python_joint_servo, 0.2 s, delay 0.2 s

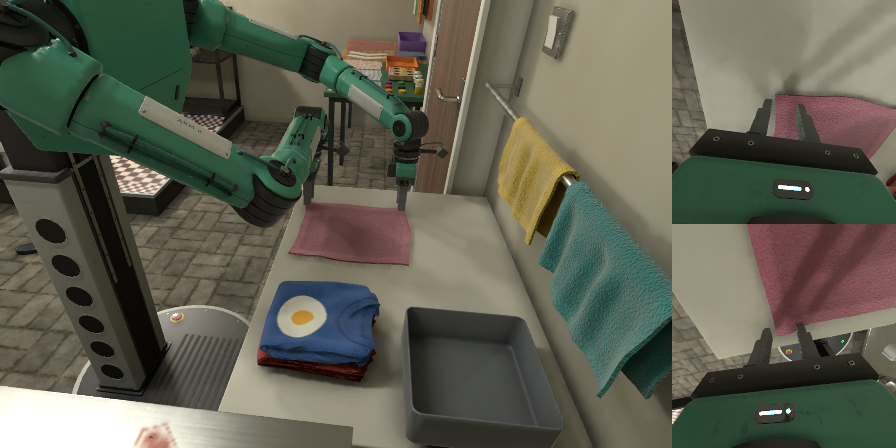R joints 53 -13 -88 78 53 -97 90, 395 213 27, -1 -9 -100, 1 -100 9, 36. L joints 65 37 -85 80 75 -73 44, 647 219 28, 1 -9 -100, 1 -100 9, 36. Torso joints 686. Base. Camera 561 -734 571, -8 83 -55, 99 11 3
right.servo_j([0.923, -0.227, -1.540, 1.370, 0.921, -1.699, 1.568])
right.gripper.move(0.036)
left.servo_j([1.141, 0.642, -1.487, 1.399, 1.316, -1.275, 0.770])
left.gripper.move(0.036)
torso.move(0.686)
base.move(0.000, 0.000, 0.000)

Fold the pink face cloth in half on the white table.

right.servo_j([0.914, -0.227, -1.556, 1.347, 0.914, -1.673, 1.557])
left.servo_j([1.123, 0.634, -1.490, 1.379, 1.306, -1.256, 0.761])
